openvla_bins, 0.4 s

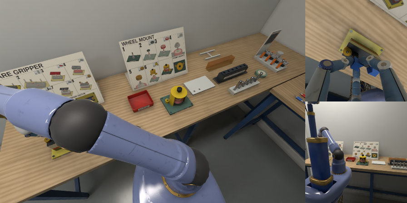R -436 133 559, -1 59 81, 90 -34 26, 19, tips 0 -16 144, 15 10 146, -16 10 146. Base. Head -14 54. Camera 666, 0 -59 -81

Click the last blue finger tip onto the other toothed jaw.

126 131 131 128 128 128 38 128 145 117 108 116 107 148 116 109 128 128 128 128 128
